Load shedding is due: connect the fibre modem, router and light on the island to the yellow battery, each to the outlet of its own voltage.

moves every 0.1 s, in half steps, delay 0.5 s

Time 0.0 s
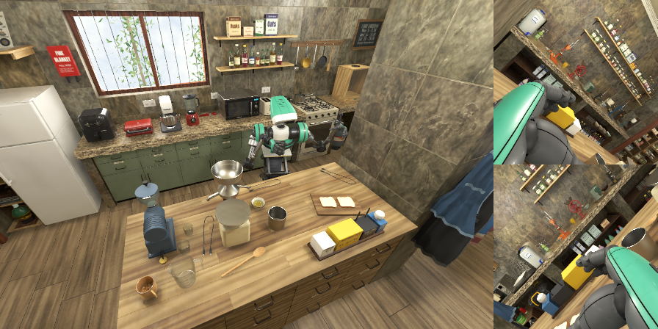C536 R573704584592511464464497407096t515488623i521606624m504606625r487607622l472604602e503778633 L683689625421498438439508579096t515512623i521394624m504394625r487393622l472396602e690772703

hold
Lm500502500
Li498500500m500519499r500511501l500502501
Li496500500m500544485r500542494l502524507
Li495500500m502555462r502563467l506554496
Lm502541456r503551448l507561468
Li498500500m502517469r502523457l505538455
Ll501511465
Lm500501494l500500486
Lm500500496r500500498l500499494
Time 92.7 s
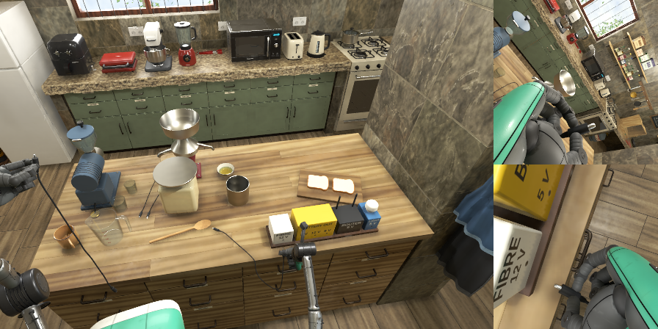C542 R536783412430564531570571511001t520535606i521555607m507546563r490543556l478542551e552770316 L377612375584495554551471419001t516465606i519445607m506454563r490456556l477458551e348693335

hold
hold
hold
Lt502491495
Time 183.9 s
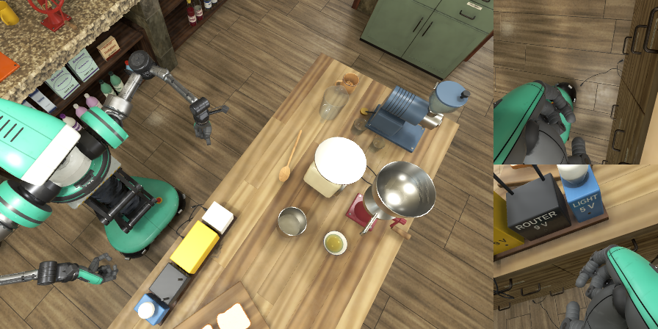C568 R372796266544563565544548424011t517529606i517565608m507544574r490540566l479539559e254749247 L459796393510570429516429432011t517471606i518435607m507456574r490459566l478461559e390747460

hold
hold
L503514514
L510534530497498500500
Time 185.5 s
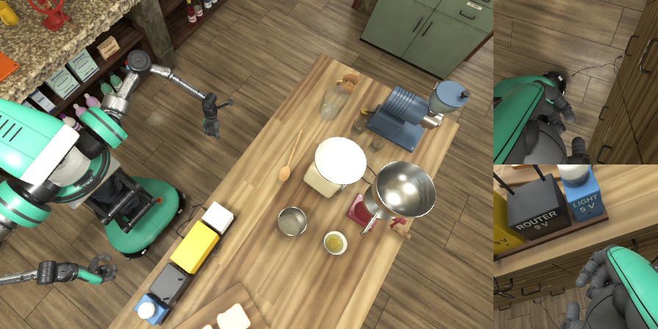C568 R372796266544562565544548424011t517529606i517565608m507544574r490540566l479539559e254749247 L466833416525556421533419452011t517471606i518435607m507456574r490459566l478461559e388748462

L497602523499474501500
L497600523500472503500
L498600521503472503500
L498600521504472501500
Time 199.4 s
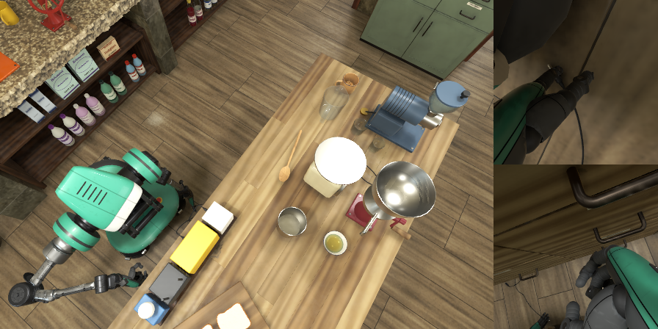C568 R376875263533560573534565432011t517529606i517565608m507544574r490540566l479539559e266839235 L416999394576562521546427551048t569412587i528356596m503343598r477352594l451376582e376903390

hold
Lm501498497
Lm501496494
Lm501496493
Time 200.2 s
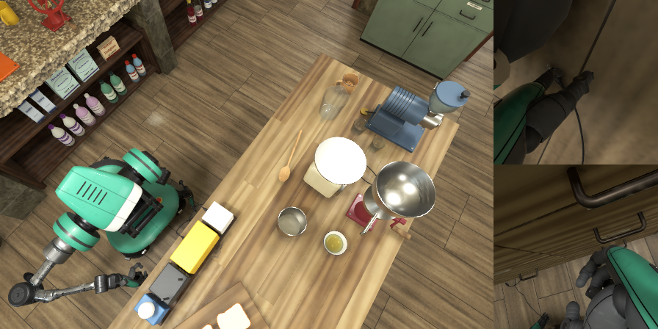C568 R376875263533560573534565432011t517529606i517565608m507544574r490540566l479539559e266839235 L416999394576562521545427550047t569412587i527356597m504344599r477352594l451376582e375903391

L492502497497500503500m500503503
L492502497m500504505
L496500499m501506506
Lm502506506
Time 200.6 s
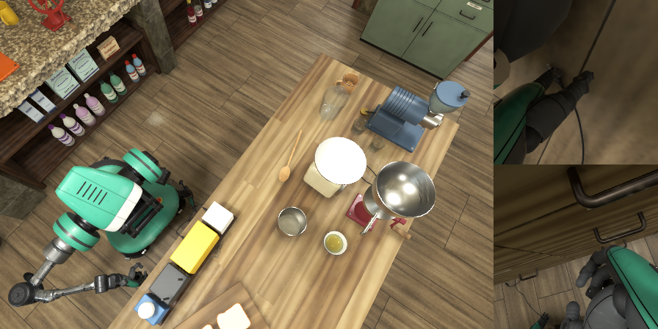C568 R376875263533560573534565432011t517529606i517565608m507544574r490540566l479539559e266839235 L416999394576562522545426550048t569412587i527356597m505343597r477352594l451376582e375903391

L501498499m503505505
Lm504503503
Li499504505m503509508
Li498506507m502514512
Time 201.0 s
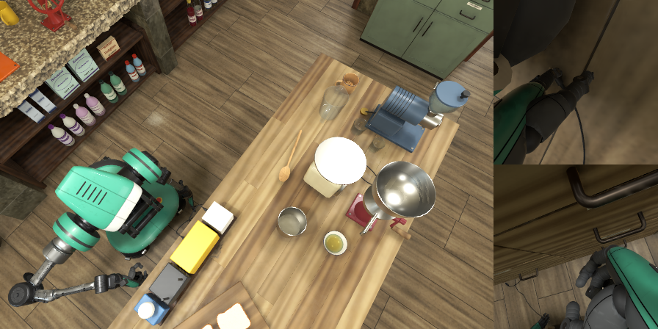C568 R376875263533559573534565432011t517529606i517565608m507544574r490540566l479539559e266839235 L415999393575563520547428552046t569412587i527356597m503347603r477352594l451376582e376903391

Li498507508
Li498508508
Li499509508
hold
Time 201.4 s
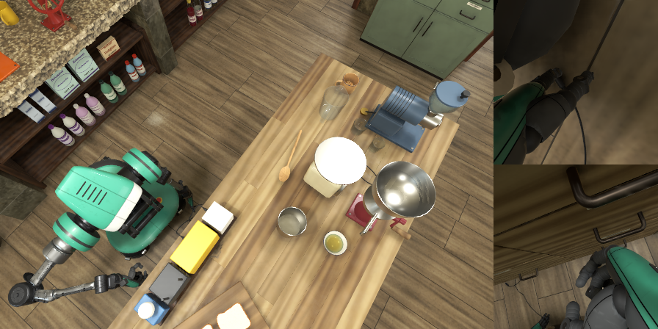C568 R376875263534559573534565432011t517529606i517565608m507544574r490540566l479539559e266839235 L414999393574564520547429552045t569412587i527356597m504349604r477352594l451376582e376903391

hold
hold
hold
hold
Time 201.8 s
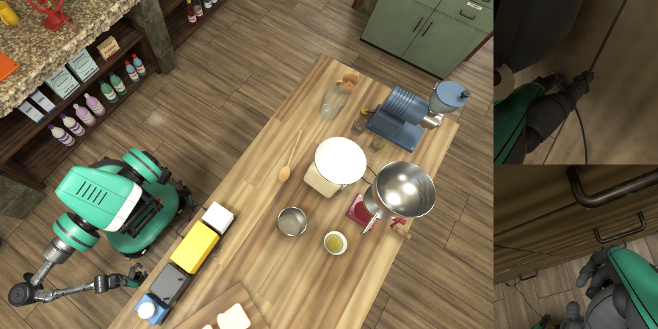C568 R376875262534559573534565432011t517529606i517565608m507544574r490540566l479539559e266839235 L414999393573565519549430553039t569412587i524365607m502352607r477352594l451376582e377903391

L508492500506498494500
L507492499504498496500
L503492497m503509507
L500494494503500497500m501506504
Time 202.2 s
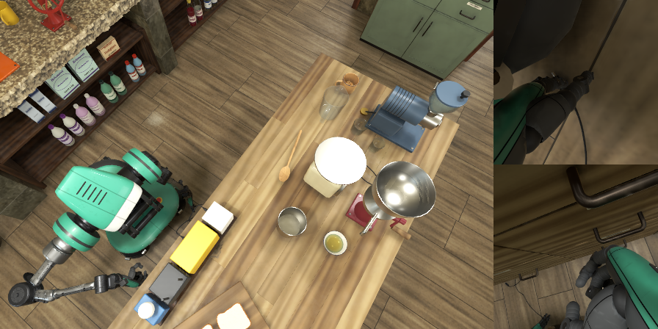C568 R376875263534559573534565432011t517529606i517565608m507544574r490540566l479539559e266839235 L414999393573565519549430553036t569412587i524370611m502352607r477352594l451376582e377903391

Li498501501m501507504
Li497501501m501508505
Li497501501m501508505
Lm501506503
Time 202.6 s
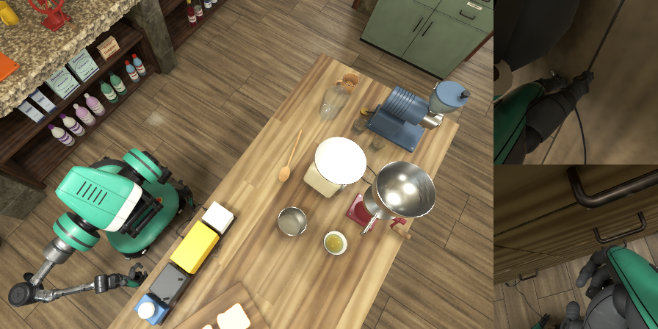C568 R376875263533560573534565432011t517529606i517565608m507544574r490540566l479539559e266839235 L415999393574565520548429552031t569412587i525371611m504362616r477352594l451376582e375903393

Li500498498
Li503495495
Li502497498
hold
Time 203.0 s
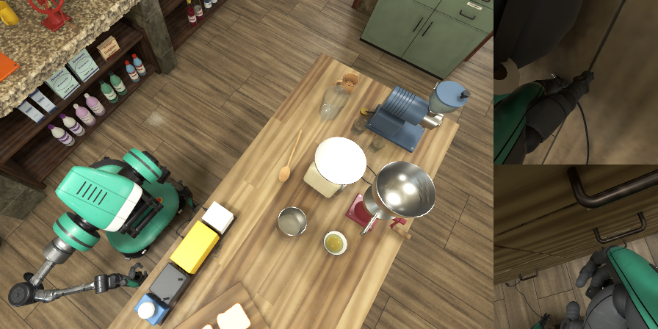C568 R376875263533560573534564432011t517529606i517565608m507544574r490540566l479539559e266839235 L414999392574564520548429552027t569412587i523371612m505370620r477352594l451376582e374902393

L501498501i501500500
L506490506i500502501
L507480504
L500482500
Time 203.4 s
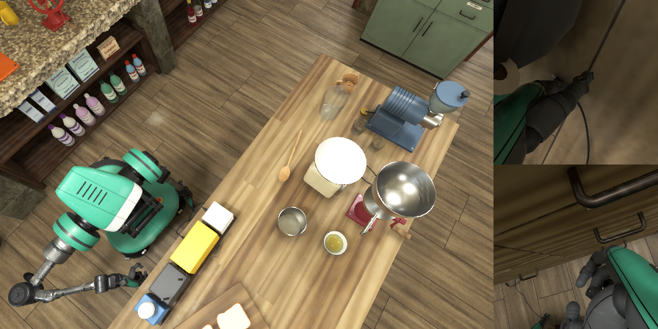C568 R376875263533560573534565432011t517529606i517565608m507544574r490540566l479539559e266839235 L414999393574564520548429551025t569412587i524370611m505375622r477352594l451376582e374902393

hold
hold
hold
Li501495496m499493496r506507508l508502505
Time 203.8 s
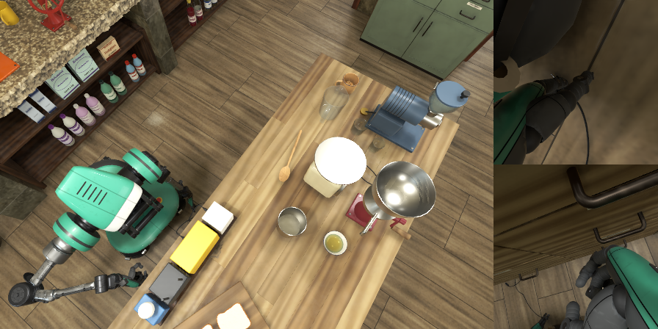C568 R376875262533559573534565432011t517529606i517565608m507544574r490540566l479539559e266839235 L415999393574564520547428551024t569412587i524371611m505375622r477352594l451376582e373901398

Li502490491m499486492r507512513l511504507
Lr506512512l511503506
Li502491491r503513511l508504505
Lr502514510l504504505
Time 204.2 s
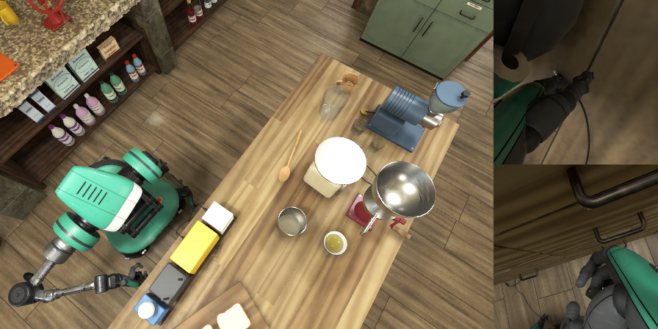C568 R376875262533559573534565432011t517529606i517565608m507544574r490540566l479539559e266839235 L415999393574564520548428551024t569412587i524371611m505375622r477352594l451376582e372901401

Lr501512508l502506506
Lr501508504l501505505
Ll501506505
Ll501507506
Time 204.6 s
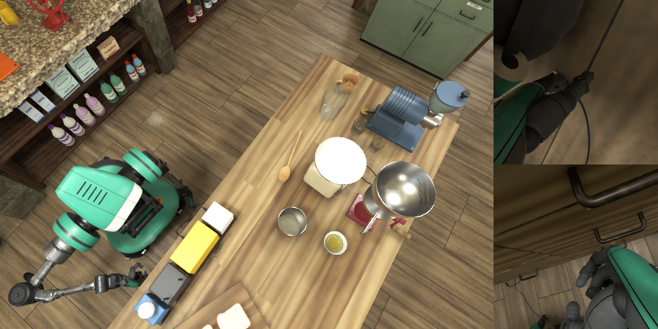C568 R376875263533560573534565432011t517529606i517565608m507544574r490540566l479539559e266839235 L415999393574564520548428551036t569412587i526362603m505362615r484365607l463379588e372901401

Ll501507505
Ll501506504
Ll501505503
hold
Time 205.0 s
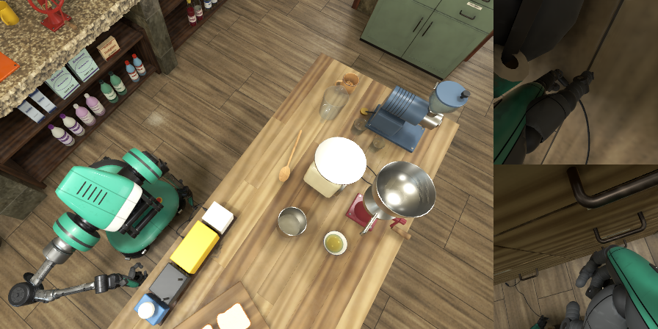C568 R376875263533560573534565432011t517529606i517565608m507544574r490540566l479539559e266839235 L415999393574564520548428551038t569412587i527357598m505361615r486379616l466387596e372901401

L501500496501508499500l500503502
L506498492503518497500
L509498486503526494500l500501501
L511496483504532493500l500499500
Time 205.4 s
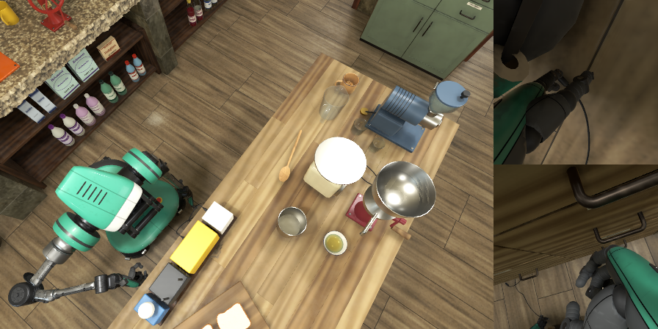C568 R376875263533560573534565432011t517529606i517565608m507544574r490540566l479539559e266839235 L415999393574564520548428551038t569412587i527357598m505361615r486379616l468395601e372901401

L509496480506536492500
L509496480506536492500
L506498483503532494500
L506498489504524496500
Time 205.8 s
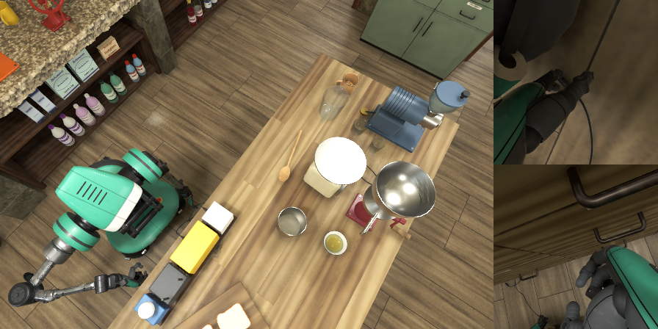C568 R376875263533560573534565432011t517529606i517565608m507544574r490540566l479539559e266839235 L416999392577563515551427546038t569412587i527357598m505361615r486379616l468397603e372901400

L503500494503512497500
hold
hold
hold
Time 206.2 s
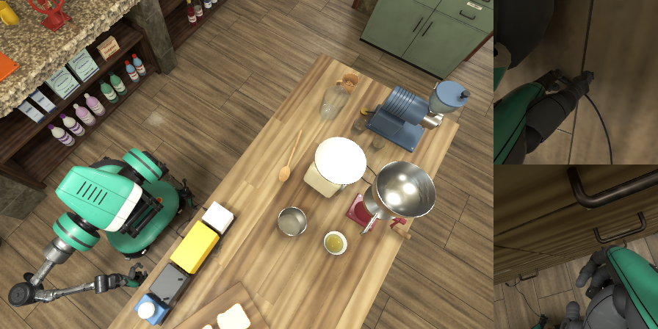C568 R376875263533560573534565432011t517529606i517565608m507544574r490540566l479539559e266839235 L418999386581558495557423528038t569412587i527357598m505361615r486379616l468398603e372901398

L500502500
L500506500
L500508500
L500508500
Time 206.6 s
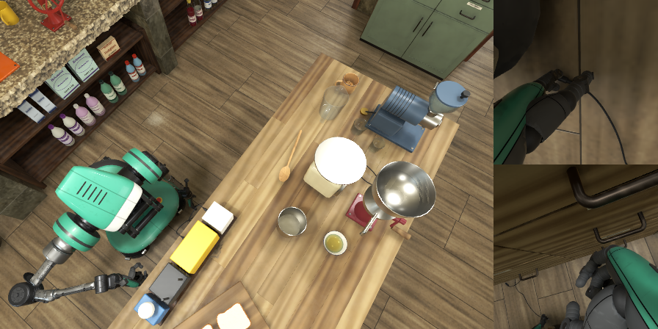C568 R376875263533560573534565432011t517529606i517565608m507544574r490540566l479539559e266839235 L419999386582557491557422524038t569412587i527357598m505361615r486379616l468398603e372901397

L500508500
hold
L500504500
hold
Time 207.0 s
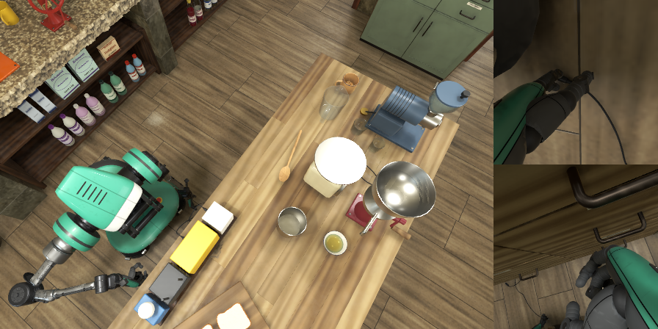C568 R376875263533560573534565432011t517529606i517565608m507544574r490540566l479539559e266839235 L419999385582557491557422525038t569412587i527357598m505361615r486379616l468398603e373902395

L500502497
hold
L500500500m499500499
Lm499499498
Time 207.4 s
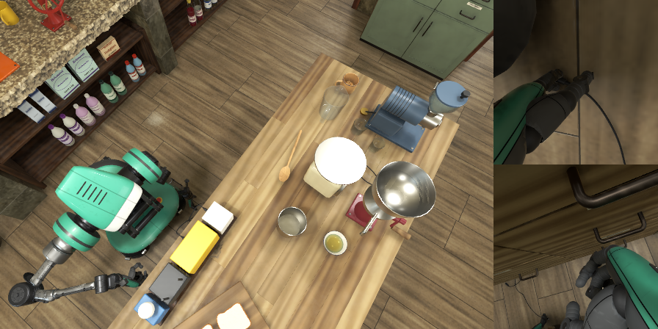C568 R376875263533560573534565432011t517529606i517565608m507544574r490540566l479539559e266839235 L419999386582557491557422525038t569412587i527357598m505361615r486379616l468398603e375903391

Lm498498497
Lm500499499
Lm500500501
hold
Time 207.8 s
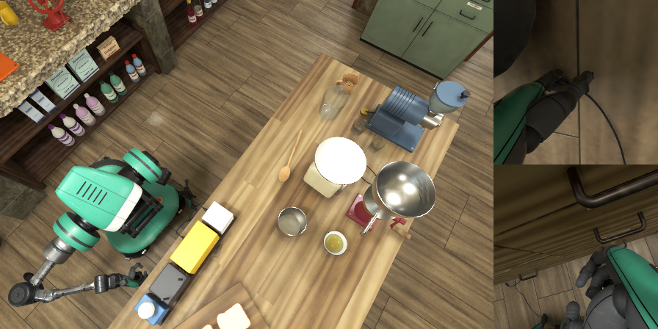C568 R376875263533560573534565432011t517529606i517565608m507544574r490540566l479539559e266839235 L418999385582557491557422525038t569412587i527357598m505361615r486379616l468398603e376903390

hold
Li498509509m501501501
hold
Li498508508m502501500
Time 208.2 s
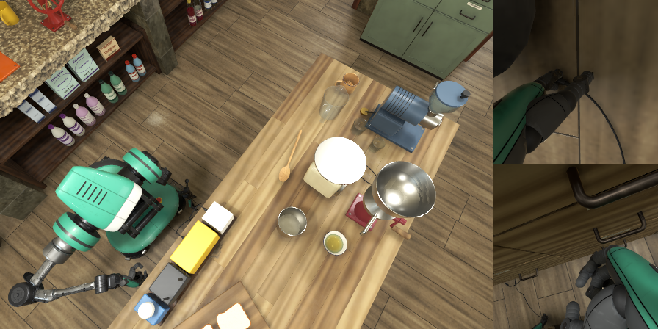C568 R376875263533560573534565432011t517529606i517565608m507544574r490540566l479539559e266839235 L418999385582557491557422525039t569412587i527357598m504360613r486379616l468398603e376903390

Li498507506
Li498506506m503499500
Li497507506m503498499
Li496506505m503496498
Li496503502m503496497
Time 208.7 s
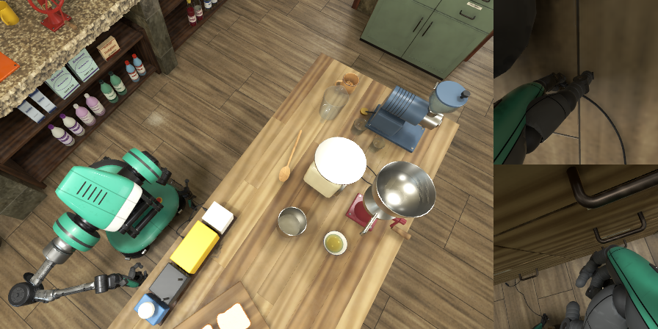C568 R376875263533560573534565432011t517529606i517565608m507544574r490540566l479539559e266839235 L418999385582557491557422525034t569412587i525366607m504362614r486379616l468398603e376903390

Li496495496m503495496
Li497494495
Lm502496495
L497500500500502500500i498494495
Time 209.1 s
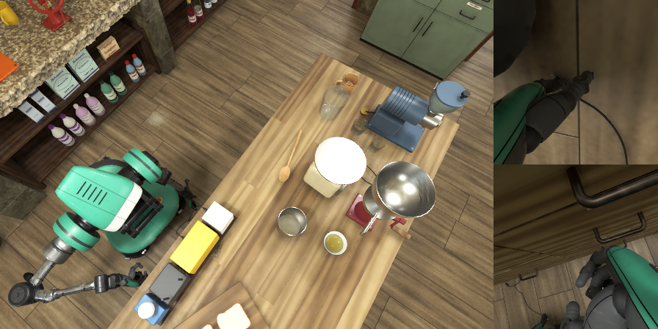C568 R376875263533560573534565432011t517529606i517565608m507544574r490540566l479539559e266839235 L419999385582557491557422525030t569412587i524373613m504361615r486379616l468398603e376903390

Li499494494m503499498
Li500493493m504501501
Li500493494m505505505
Li500497498m505505506
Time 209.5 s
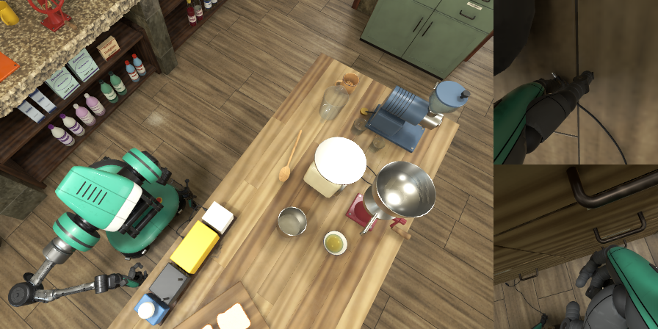C568 R376875263534559573534565432011t517529606i517565608m507544574r490540566l479539559e266839235 L419999386582557491557422525032t569412587i524372612m504359613r486379616l468398603e376903390

Li499504504m505506506
Li498507506m505506506
Li498506506m505505504
Li498507505m505503501
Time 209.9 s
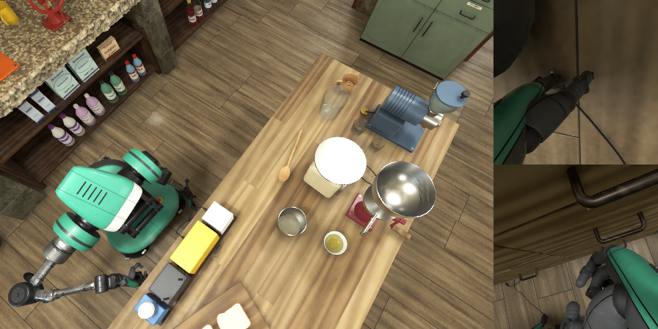C568 R376875263533560573534565432011t517529606i517565608m507544574r490540566l479539559e266839235 L418999385581557490558422525036t569412587i525363604m504359612r486379616l468398603e376903391

Li497506505m505496495
Li498501501m506495494
Li498494495m506495494
Lm506494494
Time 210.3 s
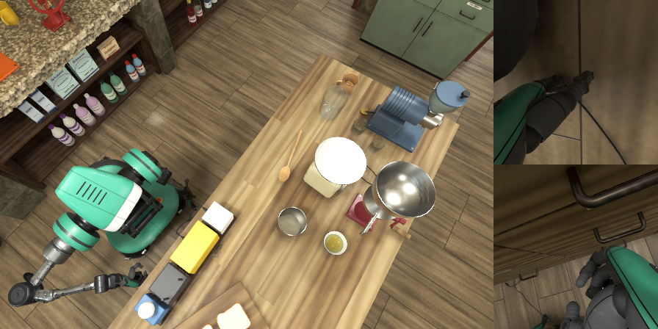C568 R376875262534559573534565432011t517529606i517565608m507544574r490540566l479539559e266839235 L417999385580559490559423525031t569412587i525369610m504363617r486379616l468398603e377903391

Li497494495m506496496
Li497494495m505498500
Li496494495m505504505
Li496494495m504505506
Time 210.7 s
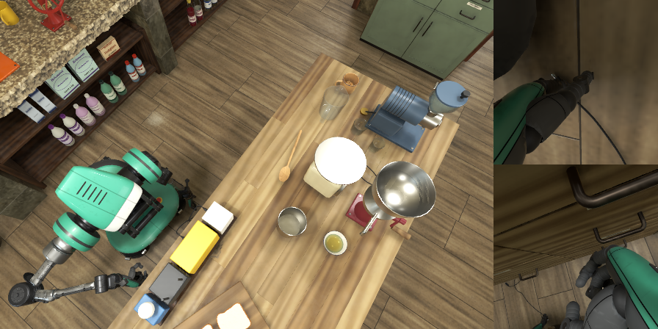C568 R376875263533560573534565432011t517529606i517565608m507544574r490540566l479539559e266839235 L418999385581558490558423525032t569412587i525372612m504359612r486379616l468398603e377903391

Li495495495m504505505
Li496495494
Li498495495m504501501
L509492497i500495495
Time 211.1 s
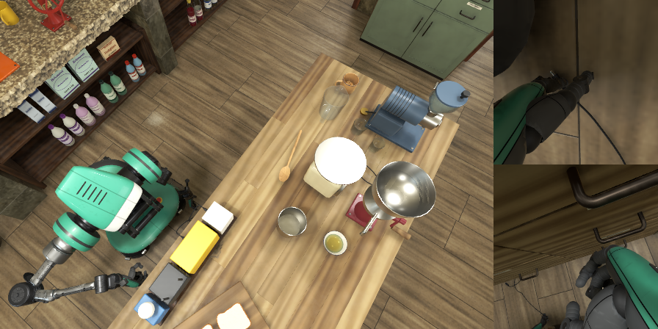C568 R376875263534559573534564432011t517529606i517565608m507544574r490540566l479539559e266839235 L418999386581558490558422525034t569412587i525368609m504358612r486379616l468398603e377903391

L510486499i503495495
L510482499i505498498
L507478499
L507476499
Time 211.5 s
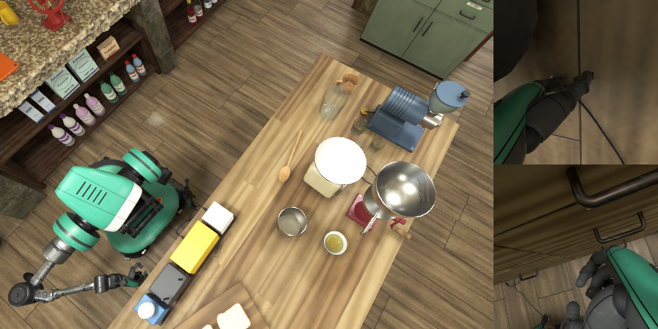C568 R376875263534559573534565432011t517529606i517565608m507544574r490540566l479539559e266839235 L417999386580559490559424525034t569412587i522364606m503362616r486379616l468398603e378903391

L504474499
L504470499
L504470501
L506474503
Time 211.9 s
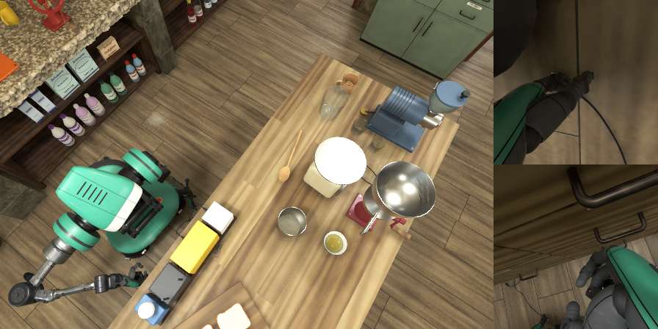C568 R376875263533559573534565432011t517529606i517565608m507544574r490540566l479539559e266839235 L419999386581557491558422524036t569412587i527361602m507362616r486379616l468398603e373902397

L507482501
hold
L501498501
hold
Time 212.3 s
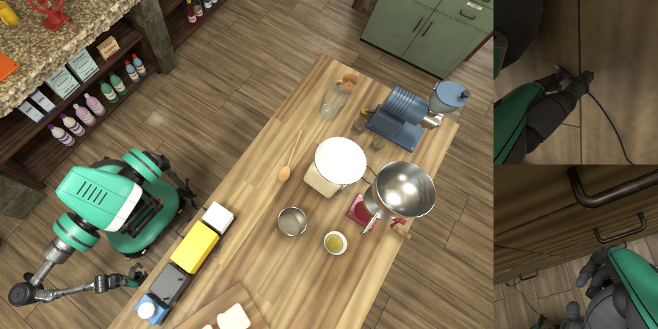C568 R376875263534559573534565432011t517529606i517565608m507544574r490540566l479539559e266839235 L421999386582557491557422524036t569412587i528361602m508362616r486379616l468398603e376897410

hold
Li499500499m498510506r501508504
Li498501501m497507504
Li498501501m497505502
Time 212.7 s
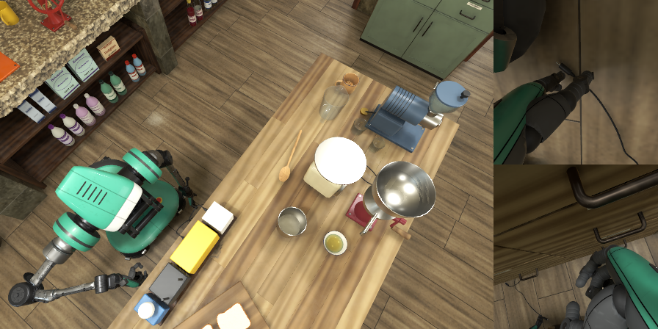C568 R376875263533559573534565432011t517529606i517565608m507544574r490540566l479539559e266839235 L421999386582557491557422524036t569412587i528361602m508362616r486379616l468398603e378896414

Lm498502500
Lm499503500
Lm500504501
Lm500503501
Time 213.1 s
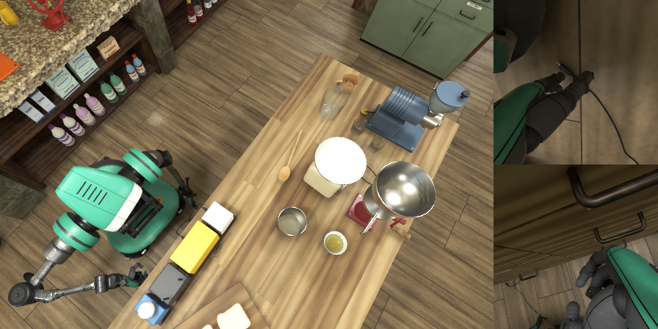C568 R376875263533560573534565432011t517529606i517565608m507544574r490540566l479539559e266839235 L421999386582557491557422524031t569412587i526363604m506369621r487385619l468398603e377896414

Li500499499
Lm500501500
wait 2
L499504496501506501500
L497510491504514501500
L496516487506524503500
L492520483508530503500
L490522484508532503500
